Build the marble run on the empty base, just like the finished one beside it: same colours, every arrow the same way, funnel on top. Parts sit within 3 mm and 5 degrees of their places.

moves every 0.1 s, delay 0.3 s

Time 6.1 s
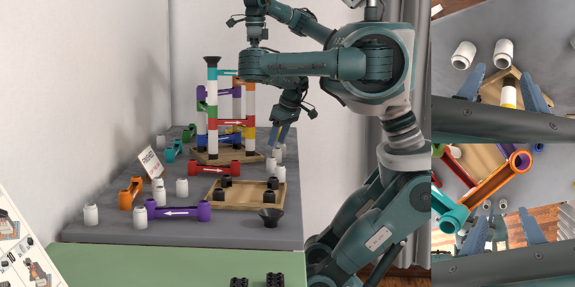C513 R533551740500600499512501599047e580517795 L549612717473594521439500421052e526541642

hold
hold
hold
L501509501
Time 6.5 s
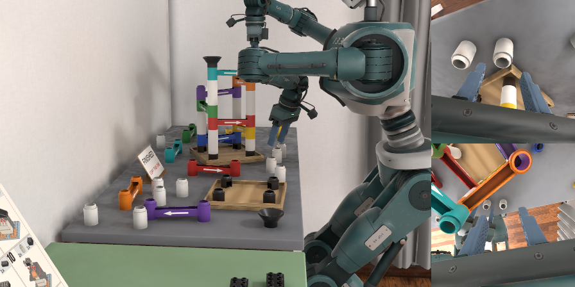C513 R533551740500600500511500599047e580517795 L549612716473594521439500421052e525541642

L501519502
L502526502
L501526502
L501522500
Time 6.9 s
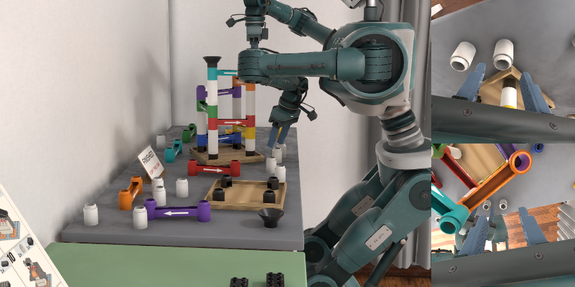C513 R533551740500600500512500599047e580517795 L549614717473594521439500421052e525542642

L500514500500500501460
L500507500500500501460
L500502500500500500460
L500500500500500500460
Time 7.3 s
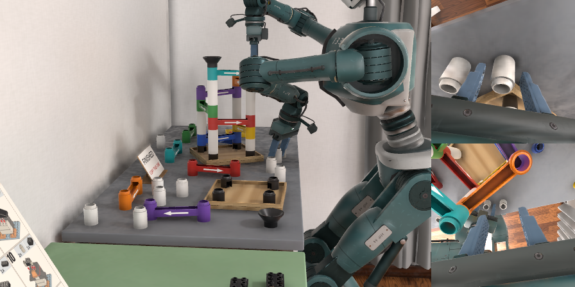C513 R533551740500600500512500599047e580517796 L549625717473594521439500421052e527548644

L500500500500500500467
hold
R500499500 L500498500
R500495501500503500500 L500491500
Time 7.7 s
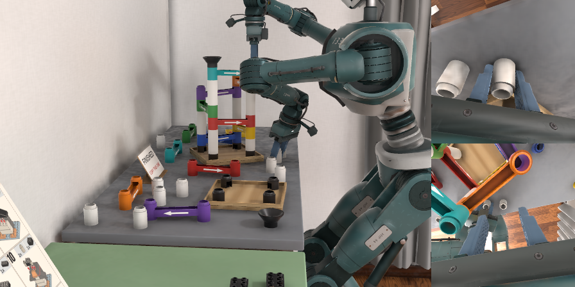C513 R533551740500600500512500599047e580517795 L549626717472594521439499421031e527549645

R499491503500506500500 L500481499500499500500
R496488509500512500500 L498468495500495500500
R493488516500518500500 L494459489500491500500
R490490524500524500500 L489458478500486500500
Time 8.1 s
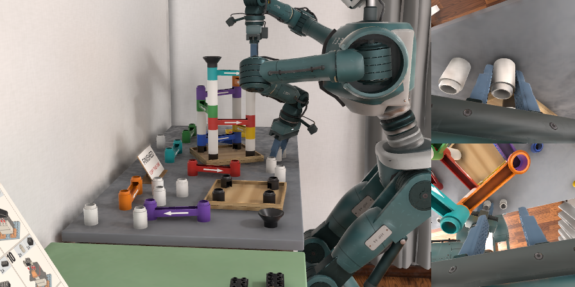C513 R533549740500600500515500599047e580516795 L549623717472594521439500421031e527548644

R488495529500530500500 L485463466500481500500
R486502531500535500500 L480476456499476500500
R485509531500537500500e508502504 L477488450499473500500
R484517529500538500500 L476496447500472500500
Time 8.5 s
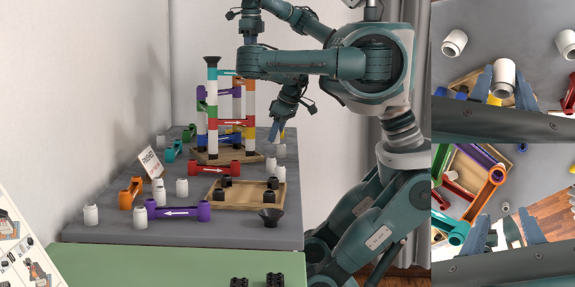C513 R529545748500600499543501590047e582516796 L546606710469594517452500412031e524539639

R485522524500538501500 L477500447500472500500
R486526520500539501500 L477501446499472499500
R486529518500539500500 L477501446499471499500
R487531516500539500500 L477501447500472500500
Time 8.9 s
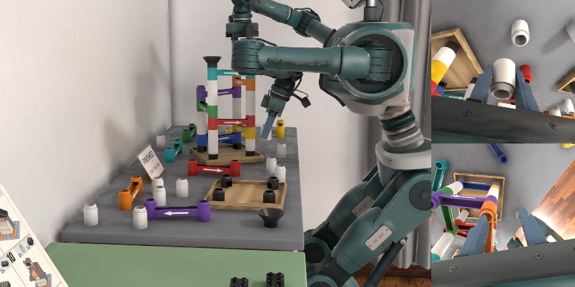C513 R523550761500600499585501553047e585517798 L536601689465594504490500400031e521534623

R488532514500539500500 L477501446499472500500
R488532512500539501500e499506501 L478501447499472500500
R488533511500538500500 L478501447499472500500
R488532512500538500500 L479501447500472500500
